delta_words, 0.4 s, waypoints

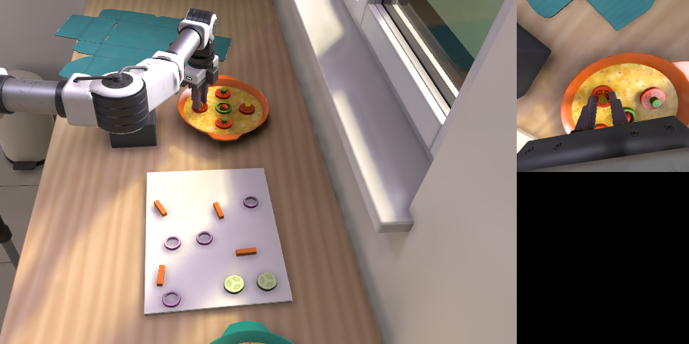R -83 771 1003, 0 100 -1, 42 1 91, 24. Base. Camera 815, 7 71 70, 100 -10 0

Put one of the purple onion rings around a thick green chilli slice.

R right 21 up 34 near 47 cw 1 open 21 B500500500
